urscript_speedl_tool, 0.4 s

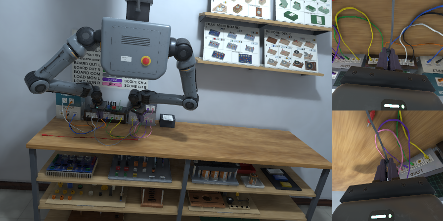R -103 623 1580, 25 91 34, -82 1 58, 10. L -382 622 1566, 6 91 41, -99 -1 16, 10. Base. Camera 1549, 4 32 95, 99 -11 0

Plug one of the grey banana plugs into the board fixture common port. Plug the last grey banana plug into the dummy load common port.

speedl(in_tool([-0.071, 0.119, 0.077, -0.31, 0.00, -0.64]), a=5) # right
rq_move(255) # right
speedl(in_tool([-0.100, -0.040, 0.066, -0.08, -0.01, -0.22]), a=5) # left
rq_move(254) # left
set_base([0.000, 0.000, 0.000])
